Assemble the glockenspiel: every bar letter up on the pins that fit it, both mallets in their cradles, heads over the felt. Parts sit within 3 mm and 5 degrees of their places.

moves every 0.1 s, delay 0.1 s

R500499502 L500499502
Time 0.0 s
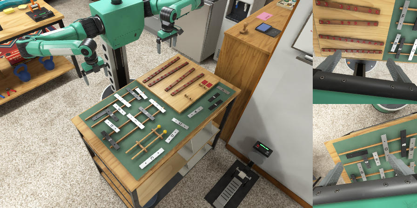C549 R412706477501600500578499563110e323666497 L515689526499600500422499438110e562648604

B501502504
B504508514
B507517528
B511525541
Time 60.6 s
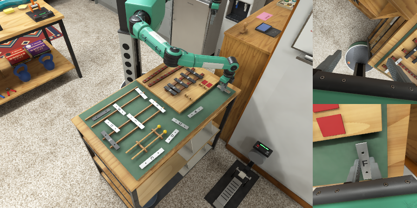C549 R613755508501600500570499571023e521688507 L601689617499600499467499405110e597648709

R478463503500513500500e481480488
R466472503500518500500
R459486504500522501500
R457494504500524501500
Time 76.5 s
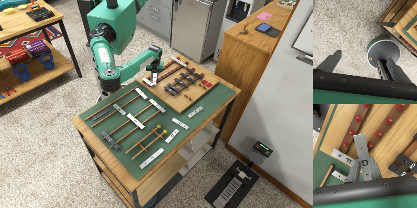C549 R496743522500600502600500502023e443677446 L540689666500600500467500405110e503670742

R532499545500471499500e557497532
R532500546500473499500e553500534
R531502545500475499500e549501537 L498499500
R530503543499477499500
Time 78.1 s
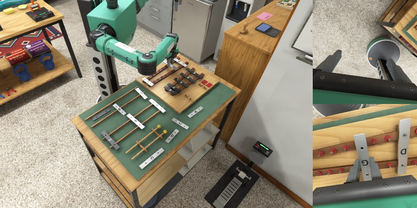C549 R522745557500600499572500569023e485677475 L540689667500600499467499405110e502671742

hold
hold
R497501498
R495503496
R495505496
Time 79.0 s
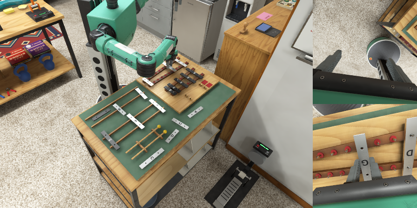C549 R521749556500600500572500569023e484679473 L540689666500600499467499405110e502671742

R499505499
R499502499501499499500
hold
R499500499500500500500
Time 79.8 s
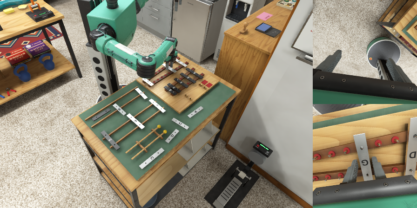C549 R521751556500600500572500570034e484681473 L540689666500600499467499405110e502671742

hold
R498497500
R498489500
R498480496
R494477477
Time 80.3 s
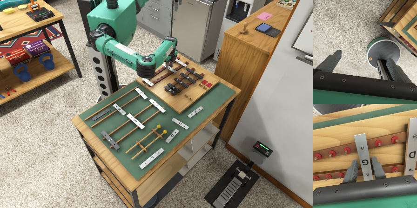C549 R521751556500600500572500570034e483680473 L540689666500600499467499405110e502671742

R488481456
R484488440500501500500e454492460
R482495435e447495459
R482499434500501500500e444499463
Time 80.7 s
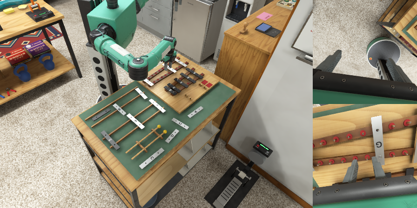C549 R517742540501600500572499569034e471676461 L540689666500600499467499405110e502671742

R483500434499501500500
R483500434
R482500434499501501500
R482500433
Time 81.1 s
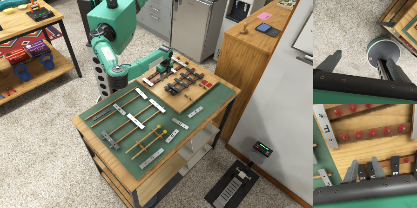C549 R511742516501600500573499569034e446676447 L540689666500600499467499405110e502670742

R483501433500502500500
R483505435e451503491
R483508440e460502495
R487508453
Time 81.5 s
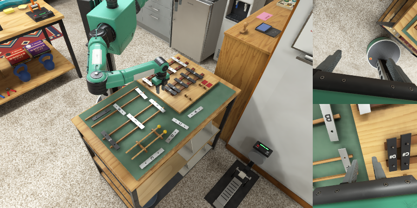C549 R503743485501600501574499567034e422678441 L540689666500600500467499405110e502671742

R491507468
R495504483
hold
R499499500
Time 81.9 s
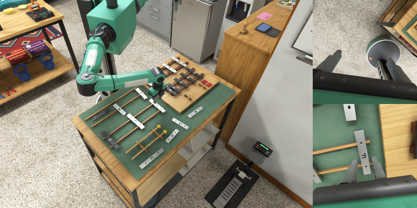C549 R499746471501600501574499567034e412680440 L540689666500600500467500405110e502670742

hold
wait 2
R500499502
hold
hold
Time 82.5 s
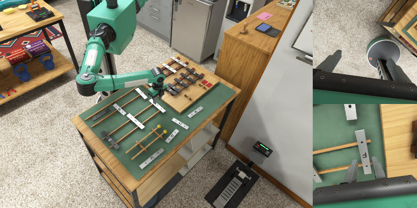C549 R499746470501600501574499567034e412680440 L540689666500600500467500405110e502670742

hold
R498506500
R497514500
R497520500
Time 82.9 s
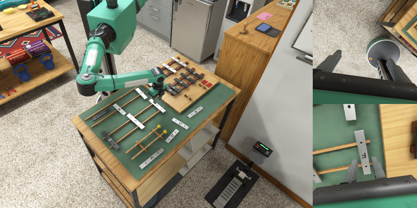C549 R499747470501600500574499567034e412680440 L540689666500600500467500405110e502670742

R498521500499500500500
R498517500
R498511500
R499505500
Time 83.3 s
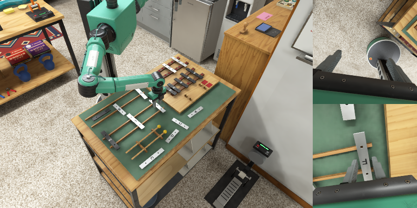C549 R498755470500600500574500567034e413682440 L540689666500600500467500405110e502670742

hold
hold
R499499500
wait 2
R499499500500500500481
hold
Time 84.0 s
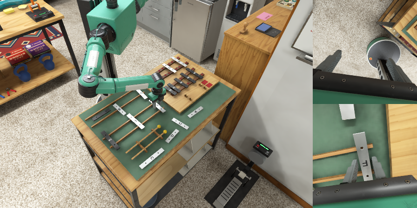C549 R498757470500600500574500567034e413683440 L540689666500600500467500405110e502670742

hold
hold
R499494501
R499485501
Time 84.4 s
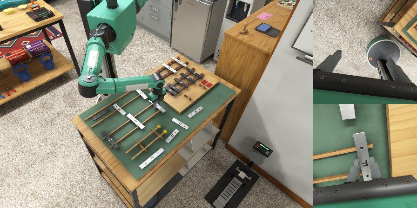C549 R498757470500600500574500567023e413683440 L540689666500600500467500405110e502670742

R502473508
R506463521
R512465538e525487502
R516480553e541488505
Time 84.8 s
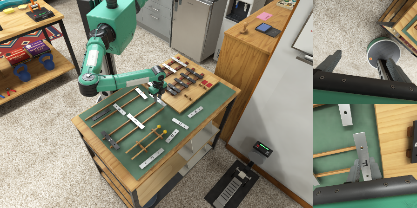C549 R500745476501600500574500567023e415680440 L540689666500600500467500405110e502670742

R519492562
R519498564501499500500
R518499564
R518499564e558497520
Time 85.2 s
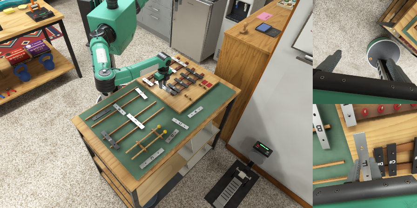C549 R508742501500600499574500568023e434677443 L540689666500600500467499405110e503671742

R519499565501499500500e560497525
R519500564e558498529
R518501564501499499500e557499535
R518500563500499499500
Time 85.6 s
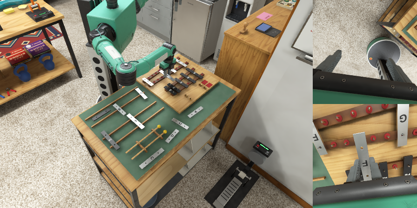C549 R516742528500600500573501568023e459676453 L540689666500600500467500405110e502671742

R518501562
R517504560
R515506552501499499500
R511507539
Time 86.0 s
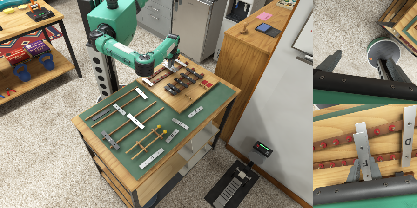C549 R524744554500600499572501569023e481676471 L540689667500600499467499405110e503671742

R506505523
R501501508
R499499501
hold
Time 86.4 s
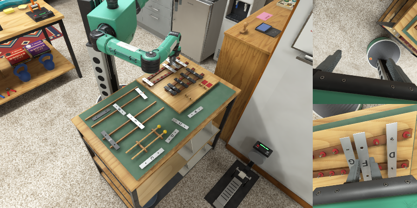C549 R527745563500600500572500569023e489679480 L540689666500600499467499405110e503671742

hold
hold
R499499499
R499499498
R499499497
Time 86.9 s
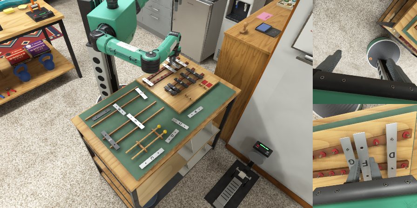C549 R527746563500600500572500569023e489679480 L540689667500600499467499405110e503671742

hold
hold
hold
R499502500
R499505500
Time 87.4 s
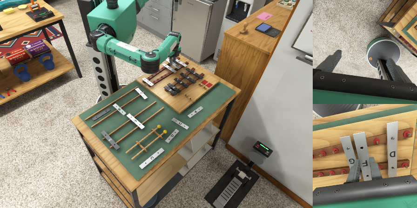C549 R527746562501600500572500569023e489679480 L540689666500600499467499405110e503671742

R499509500
R498511500
R498510500
R498507499
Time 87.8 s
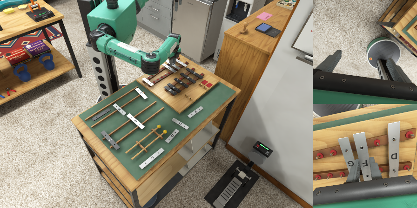C549 R527749563500600500572500569023e489681480 L540689666500600499467499405110e503671742

R499503499
hold
hold
hold
R499500500500500500510
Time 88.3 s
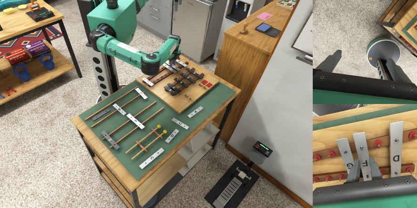C549 R527751563501600500572500569023e489682480 L540689666500600499467499405110e503671742

R499500500500500500503
hold
R498499499
hold
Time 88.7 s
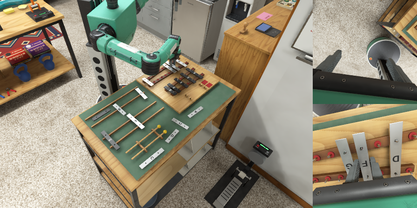C549 R527751563500600500572500569026e489682480 L540689667500600499468499405110e503671742

hold
hold
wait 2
R499492499e500493500
R499485498
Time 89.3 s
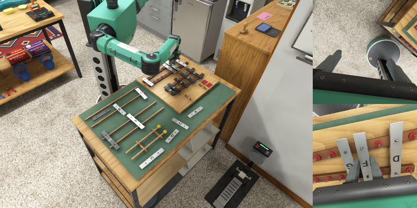C549 R527751563500600500572500569026e489682480 L540689666500600499467499405110e503671742

R498477493500501500500
R498474484500503500500
R498479463500507500500
R497489444500511500500
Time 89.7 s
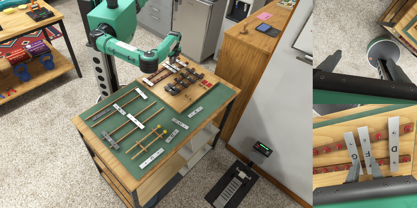C549 R527742558501600500574500567026e487676478 L540689667500600499467499405110e502671742

R496496433500514500500
R496499432500515500508e457499462
R496500432499517500500e457497467
R496499433499518500500
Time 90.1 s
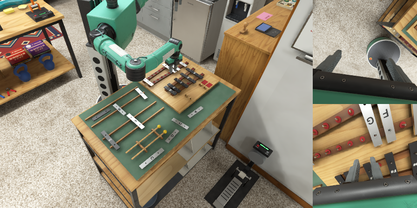C549 R526740531501600500586499551026e470675461 L540689666500600500467499405110e502670742

R496499432500520501500
R497499432500521500500
R496500432499522500500
R496500432499523500500e467499486
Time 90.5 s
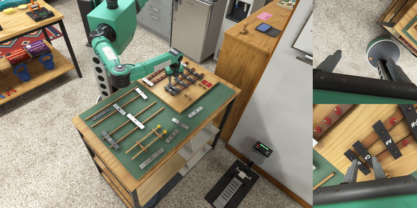C549 R525740502501600500597499523034e452676450 L540689666500600499467499405110e502671742

R496500433500524500500
R496499433500523500500
R496499433499523500500
R496499433499522500500
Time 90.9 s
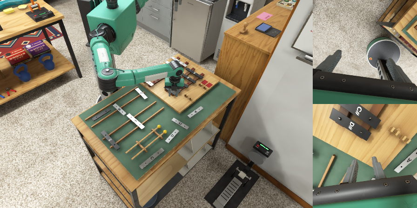C549 R523740474500600501599500489034e438677444 L540689666500600500467499405110e502671742

R496500433499521500500
R496500433499520500500e492499498
R496501434499518500500
R497502434499516500500
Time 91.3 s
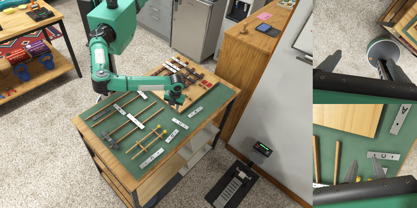C549 R522741445500600500591500459034e431678442 L540689666500600500467500405110e502671742

R496506436499515500500
R496510441499514500500
R497511454499510500500
R499510469499507500500
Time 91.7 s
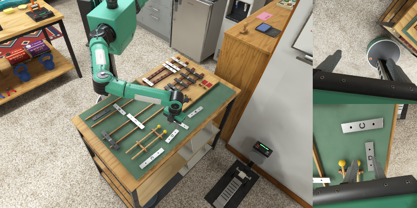C549 R521744419500600501580501440034e431679442 L540689666500600500467500405110e502671742

R500505484499504499500
R500501496
hold
hold
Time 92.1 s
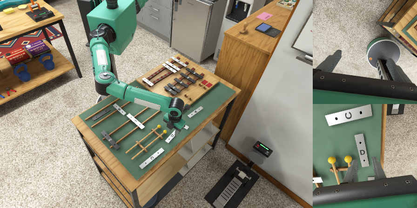C549 R521746413500600500577500436034e434681443 L540689666500600500467500405110e502671742

hold
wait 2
R500499502
hold
hold
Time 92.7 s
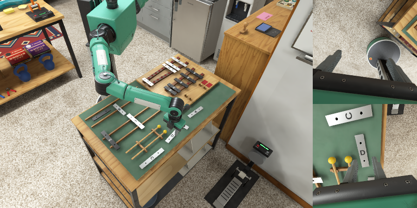C549 R521746413500600500577500437034e434681443 L540689666500600500467500405110e502671742

hold
R498506503
R498513505
R498519505
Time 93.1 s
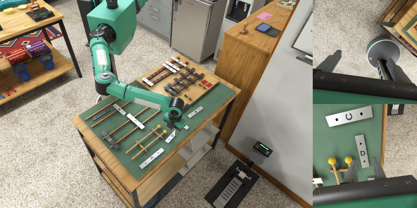C549 R521747414500600500577500437034e434681443 L540689666500600500467500405110e502671742

R499521503
R499521502
R499517502e507504501
R498511502
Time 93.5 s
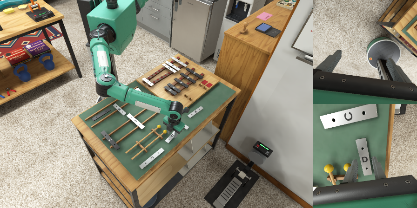C549 R521756415500600500577500437034e434685443 L540689666500600500467500405110e502671742

R499506501
R498503500501500500500
R499500500
R499500500500500500500
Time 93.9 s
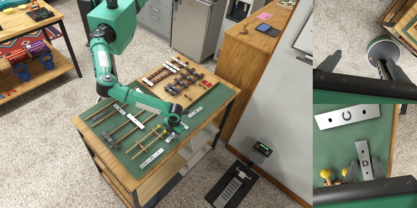C549 R521760415500600500577500437034e435685443 L540689666500600500467500405110e502671742

hold
R499500500500500500481
hold
hold
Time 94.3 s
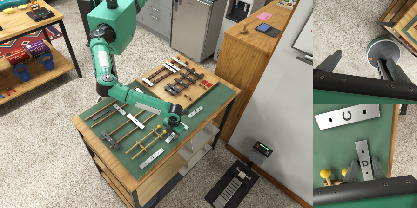C549 R521760415500600500577500437034e435685443 L540689666500600500467500405110e502671742

hold
R499498501
R499490501
R499479502500501500500
R497464510500504500500
